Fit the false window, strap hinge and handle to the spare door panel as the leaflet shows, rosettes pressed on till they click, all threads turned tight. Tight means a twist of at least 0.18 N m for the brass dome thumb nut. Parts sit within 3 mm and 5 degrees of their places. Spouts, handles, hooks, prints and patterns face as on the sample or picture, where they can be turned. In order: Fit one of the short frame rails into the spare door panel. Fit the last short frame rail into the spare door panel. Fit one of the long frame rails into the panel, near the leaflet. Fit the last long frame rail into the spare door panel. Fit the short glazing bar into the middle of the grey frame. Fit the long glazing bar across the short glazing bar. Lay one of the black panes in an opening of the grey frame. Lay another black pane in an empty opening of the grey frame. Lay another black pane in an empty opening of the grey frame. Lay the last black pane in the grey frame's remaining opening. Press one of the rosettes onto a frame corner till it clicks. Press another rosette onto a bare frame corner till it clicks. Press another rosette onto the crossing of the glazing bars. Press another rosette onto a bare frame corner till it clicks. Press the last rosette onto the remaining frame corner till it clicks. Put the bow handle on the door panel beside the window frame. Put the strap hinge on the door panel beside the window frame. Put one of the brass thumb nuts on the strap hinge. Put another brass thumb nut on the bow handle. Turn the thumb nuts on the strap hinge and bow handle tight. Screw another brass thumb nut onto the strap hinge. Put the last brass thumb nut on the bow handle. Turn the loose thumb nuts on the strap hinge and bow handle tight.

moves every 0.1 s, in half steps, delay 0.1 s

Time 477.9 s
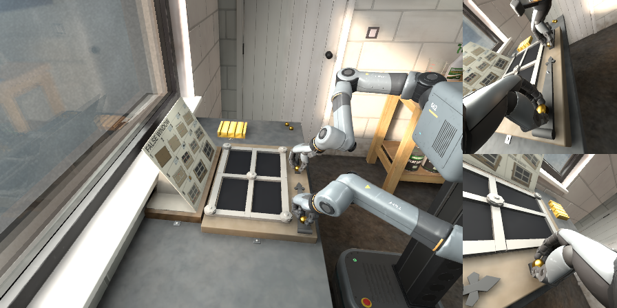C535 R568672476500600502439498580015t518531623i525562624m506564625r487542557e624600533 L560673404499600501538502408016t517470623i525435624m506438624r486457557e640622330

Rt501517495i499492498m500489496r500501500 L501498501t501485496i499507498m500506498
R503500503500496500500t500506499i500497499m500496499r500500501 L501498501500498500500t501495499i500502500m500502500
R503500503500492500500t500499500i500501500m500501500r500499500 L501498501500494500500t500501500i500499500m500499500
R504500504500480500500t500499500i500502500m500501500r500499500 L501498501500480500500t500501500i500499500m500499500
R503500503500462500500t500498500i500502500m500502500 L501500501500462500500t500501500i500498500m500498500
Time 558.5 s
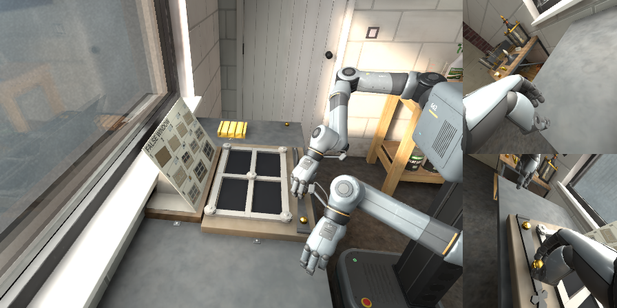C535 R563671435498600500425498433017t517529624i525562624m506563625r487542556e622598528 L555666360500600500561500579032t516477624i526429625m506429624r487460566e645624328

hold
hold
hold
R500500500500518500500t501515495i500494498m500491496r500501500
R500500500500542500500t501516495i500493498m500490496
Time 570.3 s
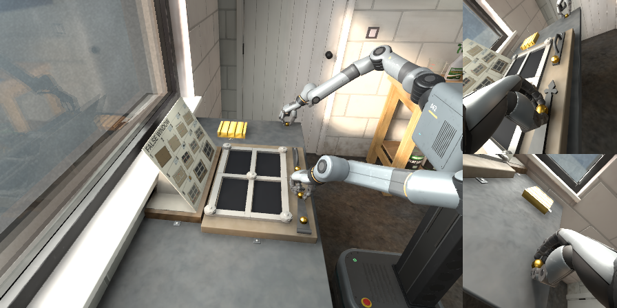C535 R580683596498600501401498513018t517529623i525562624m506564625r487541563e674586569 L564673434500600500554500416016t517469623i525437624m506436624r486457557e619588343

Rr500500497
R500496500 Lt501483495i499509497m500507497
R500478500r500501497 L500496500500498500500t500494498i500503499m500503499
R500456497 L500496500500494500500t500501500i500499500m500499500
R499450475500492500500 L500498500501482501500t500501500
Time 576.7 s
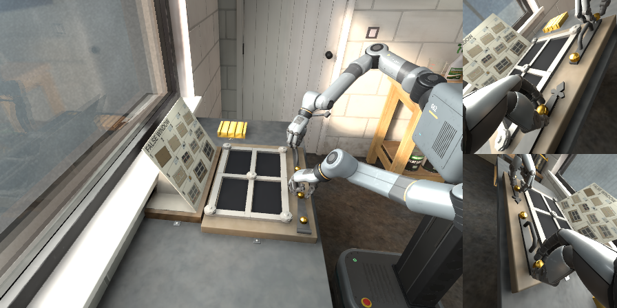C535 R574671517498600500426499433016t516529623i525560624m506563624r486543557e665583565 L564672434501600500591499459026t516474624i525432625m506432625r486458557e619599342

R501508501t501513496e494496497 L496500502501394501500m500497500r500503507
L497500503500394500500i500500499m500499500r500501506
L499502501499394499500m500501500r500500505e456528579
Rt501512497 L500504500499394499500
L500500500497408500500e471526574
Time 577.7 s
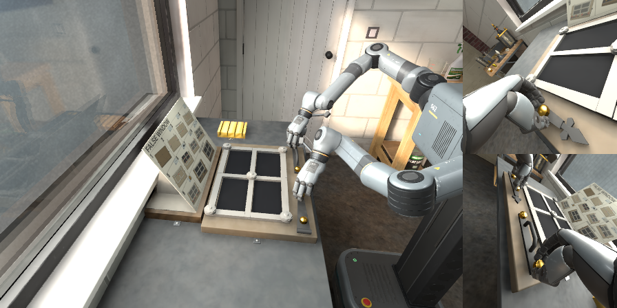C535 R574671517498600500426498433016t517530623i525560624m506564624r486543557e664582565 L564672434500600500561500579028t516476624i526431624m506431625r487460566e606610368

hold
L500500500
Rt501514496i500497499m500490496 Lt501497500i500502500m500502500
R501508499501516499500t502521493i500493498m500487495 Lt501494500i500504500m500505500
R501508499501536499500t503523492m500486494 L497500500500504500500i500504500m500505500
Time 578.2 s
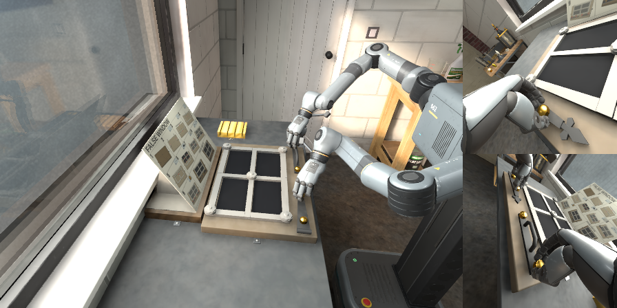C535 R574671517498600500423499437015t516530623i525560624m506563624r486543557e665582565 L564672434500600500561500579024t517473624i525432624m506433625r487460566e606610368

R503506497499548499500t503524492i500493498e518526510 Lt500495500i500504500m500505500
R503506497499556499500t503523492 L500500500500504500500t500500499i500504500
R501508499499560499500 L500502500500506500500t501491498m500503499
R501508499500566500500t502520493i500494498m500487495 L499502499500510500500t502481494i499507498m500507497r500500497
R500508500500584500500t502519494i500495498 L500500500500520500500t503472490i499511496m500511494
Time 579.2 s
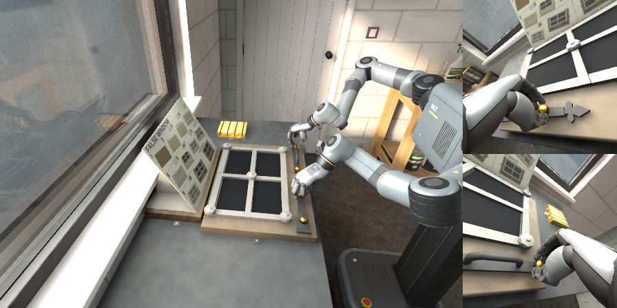C535 R574671517499600500432499573015t517531623i525560624m506564624r486543557e652598561 L564672434500600500599500515016t517469623i525436624m506438624r487460561e612603352

R501506501503568497500 L499500501500604500500t502477492m500509496
R503506503503542497500 L500500503500606500500t502478492r500499498
R504506501501518499500 L500500503501604499500e524452473
L503500503501594499500t502479493i499511497m500509497r500499498
L503500503500568500500r500499499e498446509
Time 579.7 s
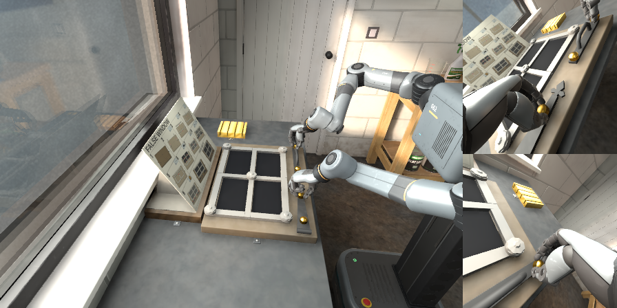C535 R574671517500600502461498592015t517531623i525560624m506564624r486543557e645601556 L564672433500600499569499427016t516469623i525435624m506438624r487459558e620591342

L501500501500542500500r500499499
L501500501500518500500t503480494r500499499
hold
R503506500 L503500503t503482495i499510497m500508497
Lt503483495
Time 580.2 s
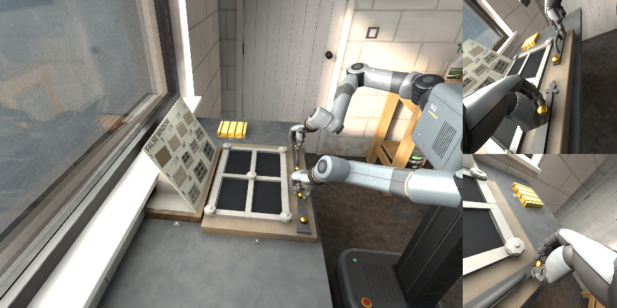C535 R574671517500600502461498592015t517531623i525560624m506564624r486543557e645601556 L564672433499600500554500416016t516469624i525435625m506438624r486457556e619586343

Rt500513496i500496499m500491496 Lt502489497i499506498m500505498
R503506503499498499500t500503499i500499500m500498499 L503500503500498500500t500497500i500501500m500501500
R503506503499492499500t500499500i500501500m500501500 L503500503500492500500t500501500i500499500m500499500
R504506501500478500500t500499500i500502500m500501500 L503500503500476500500i500498500m500499500
R504506501500456500500t500499500i500502500m500502500e528482520 L503502503499456499500t500501500i500498500m500498500
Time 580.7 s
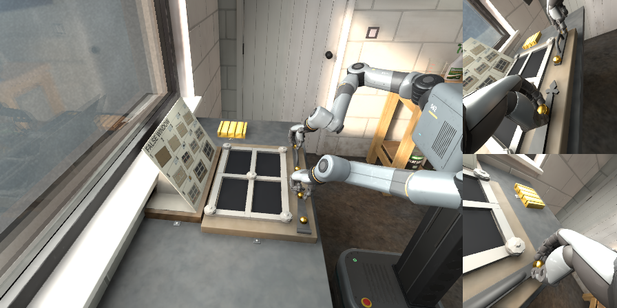C535 R574671517500600502454498589018t517529623i525562624m506565624r486543557e647601558 L564672434500600500561500421021t516472624i525434625m506436625r486457556e620588342

R501504501500426500500t500498500i500503500m500502500 L501502501499428499500t500502500i500497500m500498500e501562493
R501502501500404500500t500497500i500503500m500504500 L501500501500404500500t500504499i500497500m500496499r500501503
R504500501499396501500t500497500m500503500 L499498501501392501500i500498500m500496499r500502506e475550531
R503498500499394501500i500503500r500499503 L497496503500392503500t501502500r500502508
R501500501499394501500r500499505 L496498502500392503500m500499500r500501506
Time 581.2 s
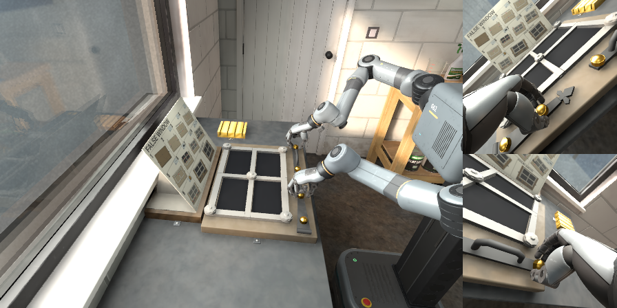C535 R574672517499600502403499523025t517525623i525566624m506569624r486543557e664593567 L564672434501600500600499493028t516475623i526431625m506431624r487459562e615602347

R501500501497400500500i500502500r500499505e536462508 L497500500500398503500r500500504e459532573
R500498500499418501500i500501500r500498504 L499500499499418501500r500500503e465512566
R499496501499438501500 L499498499499438501500
R501498501499446501500r500499503 L500498500499444501500
R499498501499450501500i500501500r500500503 L500498500499448501500e485514543
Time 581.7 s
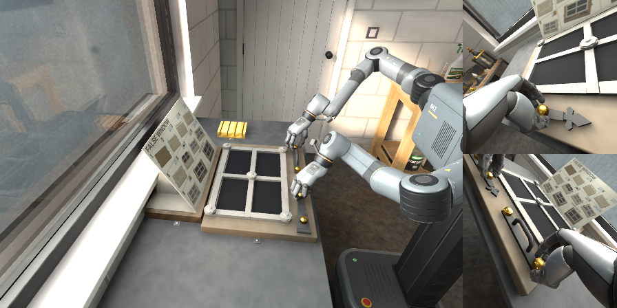C535 R574672517499600500412499452027t517525623i525568624m506569624r487540563e667585567 L564672434500600500578500562028t517476624i526431625m506431624r487460567e607608363

R499498501500456500500r500500503 L500498500499456499500
R500498500500468500500 L499498501499468499500
R501500496500484500500 L500500500500484500500
hold
hold
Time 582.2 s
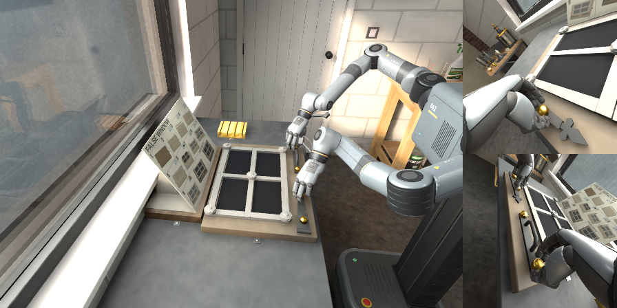C535 R574672517499600499426499432027t517525623i526569624m506569624r487540566e664583565 L564672434500600500561500580028t517476624i526431625m506431624r487460567e606610368

hold
hold
hold
L500502500
L500502500
hold
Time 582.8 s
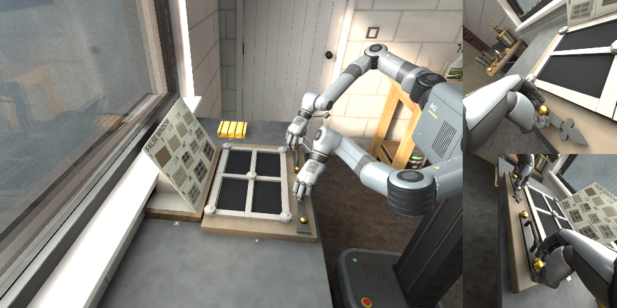C535 R574672517499600500426499433027t517525623i526569624m506569624r487540566e664583565 L564672434500600500561500579028t517476624i526431625m506431624r487460567e606610368

hold
Rt499503500i500498500m500496500 L500500500500502500500t500495500i500505500m500504501
R501500501500504500500m500495500 L500500500500504500500t500494500
R501500501500506500500t500504500i500497500e501492499 L500500500500506500500i499506500m500505500
R500498500500510500500i500497500m500495500 L500500500500510500500t500499499i500501499m500501499
R499498499500518500500t500503501i500497501m500499500 L499500499500518500500t501488496i500505498m500505497r500500498
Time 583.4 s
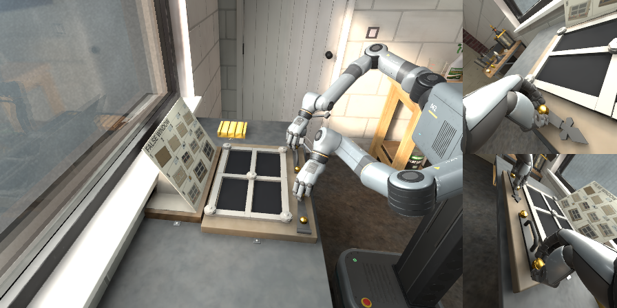C535 R574672517499600499424499435021t517528623i525566624m506565625r487540566e664582565 L564672434500600500564500577020t517472624i525435625m506435625r487460567e606610367

R500500500500528500500t500498501i500497501 L501500499500528500500t502478493i499510497m500509496r500500497
R501500499500542500500t500498500i500496500m500501500e518522510 L501498499499542501500t503473490i499512496m500512495e508480467
R501500499500552500500t501512496i500496498m500493497r500500499 L500498497499552501500t503471488i499514495m500513495r500500497
R501500499500556500500t503524492i499491496m500487495r500500497 L500498497500556500500t503470487i499514495r500500497
R500500500500564500500t503530489i499488495m500484493 L500498497500564500500i499514495
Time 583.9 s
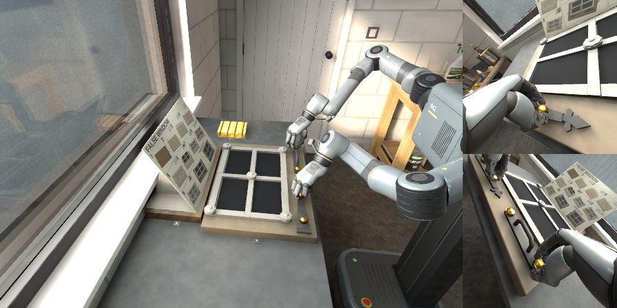C535 R574672517499600500406499466018t517530623i525563624m506565625r487540566e668587567 L564673434500600499587500549016t518469623i525437624m506437624r487460563e609606359

R499498501500584500500t503529488i499486495m500482492r500500497 L497498497500584500500t503472488r500500497e532468437
R499498501500600500500r500500497e464534492 L497498497500598500500t502473489i499513496m500512495
R499498501500606500500 L500498497500606500500t502475490i499512496m500511495r500500497
R499496501501604499500t503526490i499487496m500483493r500500497 L500498497500604500500t502476491i499511497m500510496r500499497
R499498504501604499500t502524491i499488496m500484493e424530462 L499500499501604499500t502478492e525452472
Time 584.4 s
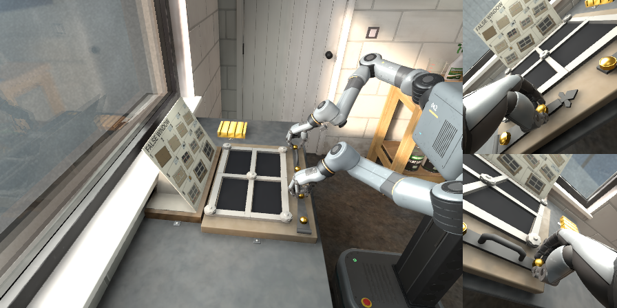C535 R574672517499600500413499550015t517532623i525563624m506565625r487540561e656597564 L564673434500600499594499466016t517469623i525437624m506436624r487459559e618597343

R502498504501592499500t502522492i499490497m500485494r500501497 L499500499501594499500t501479492i499510496m500509496e508438494
R502498504501568499500t502520493i499491497m500487495 L499498499501568501500t501480493i499510497r500499499
R504498504501542499500t501518494i499492497m500488495r500501498 L499498501501542501500
R504496504501520499500t501516495i499493498r500501498 L499498501501520501500t502478492i499510497r500499499
Rm500489496 Lt502477492e496486507
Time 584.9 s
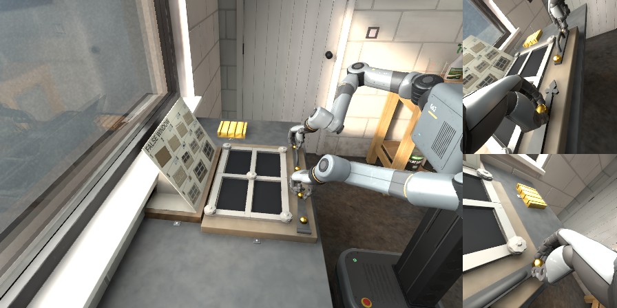C535 R574671517500600501461499592016t518531623i525563624m506564625r487542557e645602556 L564673434500600500554500416016t517470623i525437624m506437623r487458556e619587343

Rr500501499 L500498500500500500500
L499498501t502476491i499511496m500510496
hold
Rt500511496i500495498m500493497 Lt501484495i500507498m500506498
R506498503501496499500t500503499i500499499m500498499 L499498501500498500500t500496499i500502500m500501500
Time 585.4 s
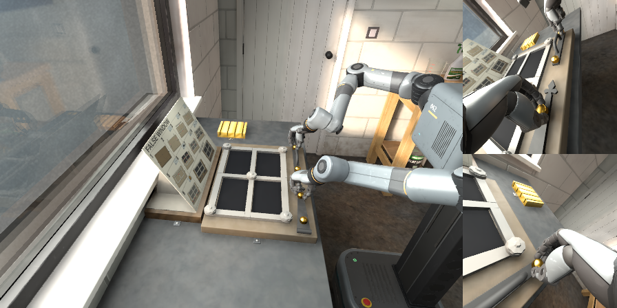C535 R574671517500600501462499592016t518531623i525563624m506564625r486543556e645601556 L564673434500600500554500416016t517470623i525437624m506437624r486457556e619586344

R504498501500490500500t500499500i500501500m500501500 L500498500500490500500t500501500i500499500m500499500
R504498501500476500500t500499500i500501500m500501500 L500498500500476500500t500501500i500498500m500498500
R504498501500454500500t499498500i500502500m500502500e532480524 L500500500500456500500t500501500i500498500m500498500e508542483
R503500503500426500500t499498500i500502500m500503500 L500500500500428500500t500501500i500497500m500497500
R501500501500402500500t499497500i500503500m500504500 L500500500500404500500t500502500i500497500m500498500
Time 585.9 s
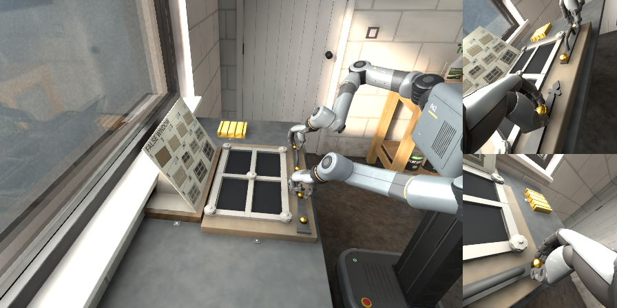C535 R574671517500600502433499574023t518527623i525566624m506567625r486543556e652598561 L564673434501600499579499439022t517472623i525434624m506434624r486457556e619594342

R503502500499394501500t500497500 L500498503501396501500
R504502501499392501500t500498500r500499502e574464529 L500498503501394501500i500499500
R504500501499392501500r500498506 L499500501500394500500t500501500r500501503
R500498500499398501500t499500500r500497507 L499502501499402499500t500501500m500499500r500502506
R500498500499418501500r500498506e514464499 L501502501497422500500i500499500r500502507e467516567
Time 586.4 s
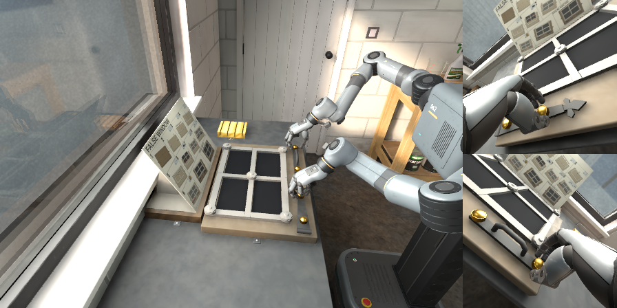C535 R574672517500600501401500486028t518525623i525568624m506569625r487540561e668590568 L564672434500600501595500532026t517475623i525432624m506433624r487459559e611606355

R500496500499436501500m500500499r500500505 L501502501497438500500r500501505
R501496501499444501500 L500500500499444499500r500500504e480508549
R501500501499448501500 L501500499499450499500r500500503
R499500501500456500500r500500501 L501498501500458500500
R500498500500468500500 L501502501500468500500r500500502
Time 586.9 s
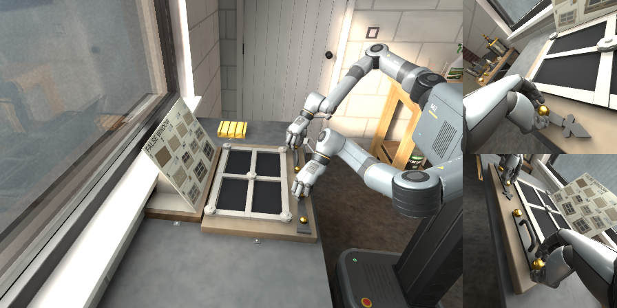C535 R574672517499600500421499438028t517525623i525568624m506569624r487540566e665582565 L564672434500600500566500575027t517475623i526431624m506432624r487460566e606609367

R501498496500482500500
hold
R503500500500500500500 L501498499500500500500
hold
Rt500504500i500497500m500496500 L500500500t500496500i500503500m500503500
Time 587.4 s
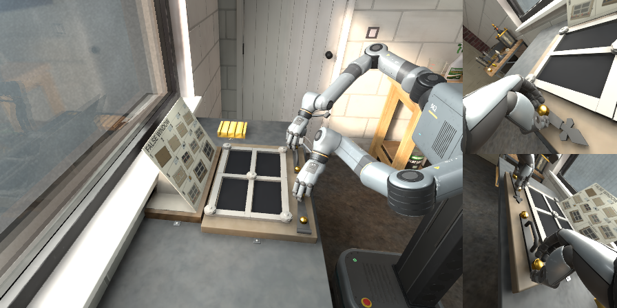C535 R574671517498600500427499432028t517525623i525568624m506569624r487540566e664582565 L564672434500600500561500579027t517475623i526431624m506432624r487460567e606610368

R500500500500502500500t500505500i500496500 L499500501500502500500i500504500
R500500500500506500500m500496500 L500500500500506500500t500496500m500504500
R500498500500508500500t500501500i500496500m500496500 L500500500500508500500t500501500i500504500m500504500
R500498500500512500500t500503499i500499500m500499500 L500500500500512500500i500504500m500504501
R500500500500522500500t502516495i499493498m500494497r500500498 L501500499500522500500t501490498i500503499m500502499r500500499
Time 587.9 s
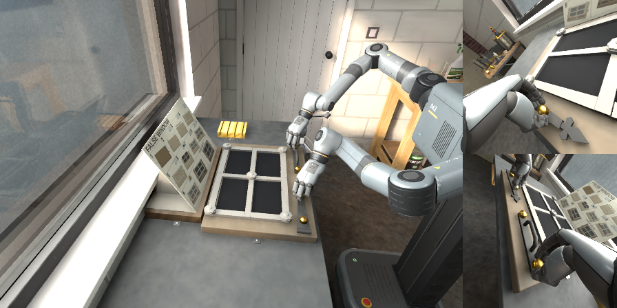C535 R574671517499600500422499437020t517528624i525565625m506565625r487540566e665582565 L564672434500600500566500575021t517473624i525435625m506437624r487460567e606609367

R500500500500532500500t503528490i499488496m500489495r500500497 L501500499500532500500t502477493i499509497m500507496r500500497
R501500499500544500500t504532487i499485495m500487494 L501500501500544500500t504467487i499514495m500512494e509476465
R500498497500554500500r500500497e519534512 L500500500500554500500i499515494m500512494r500500497
R500498497500556500500i499483494m500486494r500500497 L499498499500556500500i499517494m500514494r500500497
R499500499500570500500 L499498499500568500500r500500497
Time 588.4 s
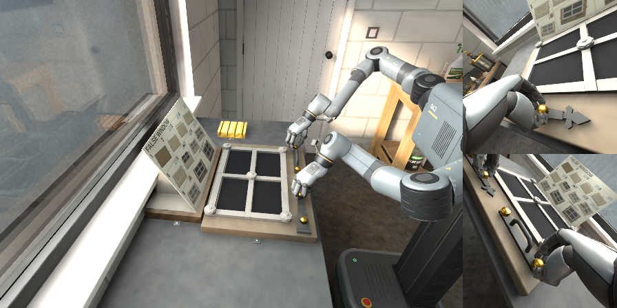C535 R574672517499600501403499475016t515532623i525565624m506564624r487540562e668588567 L564673434500600499591500541015t517469623i525436624m506438623r487459563e609605358

R499500499500590500500t506528488i499484494r500500497 L499500499500588500500t503471488i499516495m500513494r500500497e537472431
R499498499500602500500t506527489i499485495m500487495 L499500499500602500500t503472489i499514495m500512495r500500497
R497500500500606500500t505525490i499486495m500488495r500501497 L499500499500606500500t503474490m500511495e541462440
R497500500500604500500t504524491 L499500499501604499500t503476491i499513496m500510496r500499497
R499500501501602499500t504523492i499486496m500490496r500501498e418526459 L500502500500602497500t502478492i499512496
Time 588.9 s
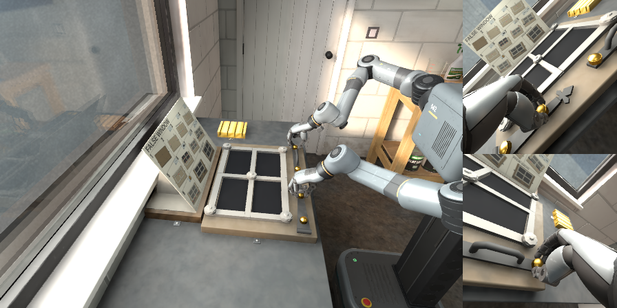C535 R574671517499600501422499563016t517531623i525564624m506563624r487541558e655597563 L564673434500600499587499451016t517469623i525436624m506438624r487459559e619596342

R499498501501586499500t504522492i499487496r500501499 L500500500500586500500t502479493i499511497m500509497e503442503
R499498501501560499500r500501499 L500500500503558500500t502480494r500499499
R501498501500534497500t503522492i499488496m500491496r500501499 L500498500501532501500t502481494m500508497
Rt503521493m500492497 L500500500500514500500i499510497r500499499
Rt502515495i499491497m500495498 Lt502482494m500507497
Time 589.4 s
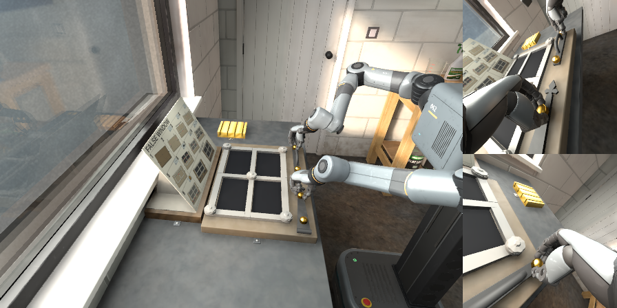C535 R574671517500600501461499592016t517531623i525565624m506563624r486542556e645601556 L564673434500600500554500416016t517469623i525436624m506438624r486458557e619586344

R501500501500500500500t502517495i499490497m500494498 Lt501483494
Rt502519494i499489497m500493497 Lt501483495
Rt503523492i499487496m500491496
Rt501512496i499494498m500496498 L500500500500498500500t501491498i500505499m500503499
R501500501500496500500t500499500i500501500m500501500 L500500500500496500500t500499500i500500501m500500501
R501500501500486500500 L500500500500488500500t500501500i500499500m500499500
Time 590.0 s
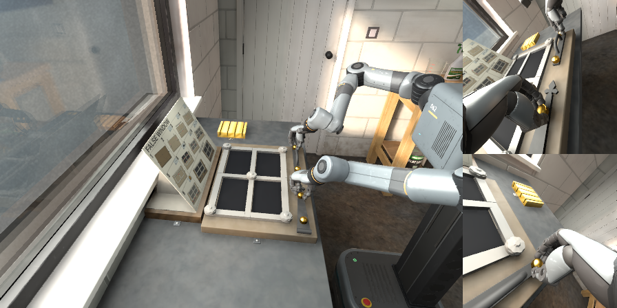C535 R574671517500600502461498592018t517530623i525565624m506563624r486543556e645601556 L564672434500600500555500416018t517471624i525435625m506438624r486457556e619586344

R501500501500472500500t500499500i500502500m500502500 L501500501500472500500t500501500i500499500m500498500
R501500501500448500500t500498500i500502500m500502500 L501502501499448499500t500501499i500498499m500498499e504546490
R501500499499418499500t500498500i500503500m500503500 L500502500500420500500t500502500i500497500m500497500
R503500500499400499500t500497500 L500500500500402503500t500503500i500496500m500497500
R504500501499394501500i500501500m500502500r500500501e577462534 L500496503500394503500i500498500
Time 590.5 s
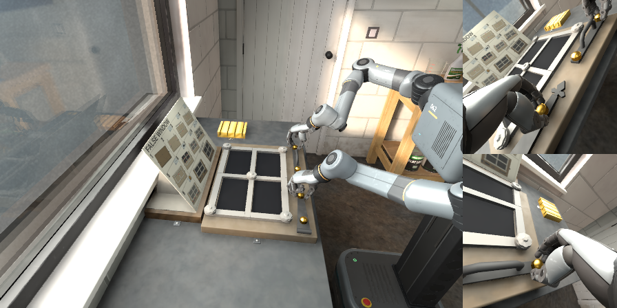C535 R574671517500600502416499555025t517526623i525569625m506567624r486543556e657596564 L564673433500600500592499461024t516474623i525432625m506434624r486457556e618598343

R503500500499394501500r500499505 L499498504500394500500m500498500r500501503
R500500500499394501500m500502501 L497500503500394500500r500502506
R500500500497404500500r500499505 L500502500500406500500m500499500r500502508e460530574
R500498500496426502500r500499505e510466498 L501500501497428500500m500499500e469508561
R500498500499442501500r500499505 L500498500497442500500r500500505
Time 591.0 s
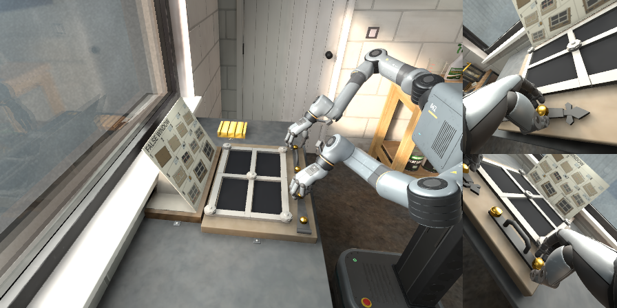C535 R574672517499600500405500469027t517525623i526569625m506569625r487541563e668587567 L564673434500600501588500547027t516475624i526431625m506432624r487460564e609606359

R500498500499446501500 L500500500499446499500
R500498500499452501500 L501502499499452499500r500500502e488514537
R499498501501458501500 L500500500500460500500
R500498500500472500500 L499498501500472500500
R503500497500488500500
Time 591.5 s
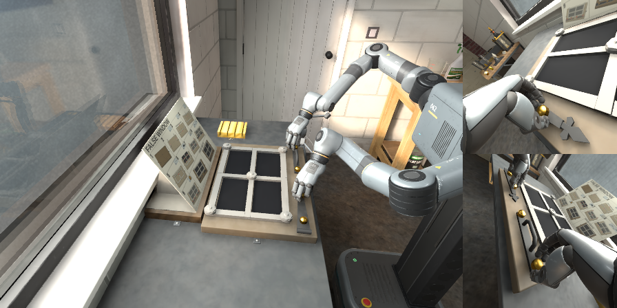C535 R574671517498600499425498433028t517525623i526569625m506569625r487540566e664582565 L563673434500600500561500579027t516475624i526431625m506431624r487460567e606609368

R501500499
hold
Rm500499500 Lt500499500
Rt500505500i500495500m500495500 Lt500495500i500505500m500504500
R500500500500502500500 L500500500500504500500
R501500499500506500500i500495500m500494500 L500500500500506500500t500498500i500505500m500504500
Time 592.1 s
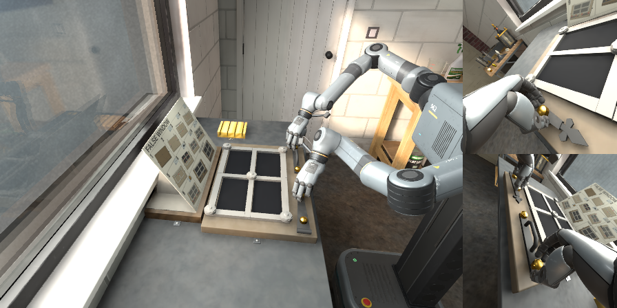C535 R574671517498600500426499433023t517527623i525567625m506566625r487540566e664582565 L564673434500600500561500579024t516473624i525433625m506433624r487460567e605609368

R501500499500508500500t499500500i500499500m500499500 L501500499500508500500t500501500i500504500m500504500
R500500500500514500500t501512496i500494498m500494497r500500499 L501500499500514500500t501492498i500504499m500502499
R501500501501524499500t503524491i499489496m500488494r500500497 L501500499500524500500t502478494i499509497m500507497r500500497
R503500500499536499500t504530488i499486495m500485493 L500500500500536500500t504468487i499514494m500512494
R501500499499548499500t503521493i499490497m500489495r500500497e519528512 L500498500500548500500t504468487i499515494r500500497e511478464
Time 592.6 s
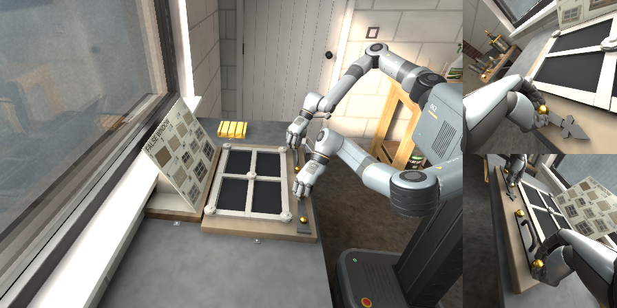C535 R574672517499600501416499445016t517531623i525563624m506564624r487540564e666583566 L564673434500600500573500568017t516470623i525436625m506438623r487460565e607608364

R500498497500556500500t503522492i499489496m500488495r500500497 L499498499500556500500i499517494m500512495r500500497
R501500499500560500500t504526490i499487496m500486494 L499498499500560500500t504471488r500500497
R500500500500576500500i499487495r500500497 L499498499501574501500t504472489i499516495m500511496r500500497e528474442
R499500499500594500500t504525490 L499498499501594501500t504474490i499515495m500510496r500500497
R499500499500604500500t504524491r500501497 L499498499500604500500t504477492i499513496m500508497
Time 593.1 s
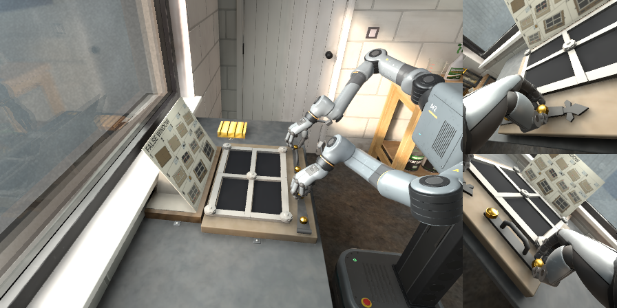C535 R574672517499600501400499504015t516531623i525563624m506564624r487541560e665592567 L564673434500600500599500513016t516470623i525436625m506438623r487460561e613601350

R499500501501606499500t504523491i499489496m500488494 L500500500500606500500t503479493i499511497m500507497r500499497e539464444
R499500501501604499500e423528466 L500500500500604500500t502481494m500506497
R500498503501600499500t504522492m500489495r500501498 L500500500501600499500t502483495i499510497m500505498e514444488
R501498501501578499500 L500500500501578499500t502485496r500499499
R501498501501552499500r500501499 L500498500501552501500t502484495m500506498
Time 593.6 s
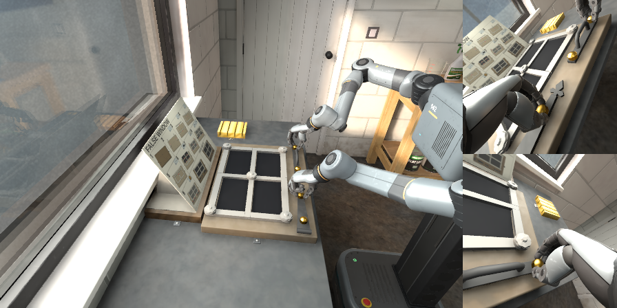C535 R574672517499600501445499584016t517531623i525563624m506564624r487542557e647599558 L564673434500600499568499427017t516470623i525436625m506438623r487459557e619589343

R501498501501528499500t503521493i499489497m500489496 L500498500501528501500t502482495i499511497r500499499
Rt502515495i499493498m500492497 Lt502483495i499510497
Rt502516495i499492498 Lt502485495m500505498
Rt502518494i499491497m500491496 Lt501488497i499508498m500504499
Rt502521492i499489496m500490495
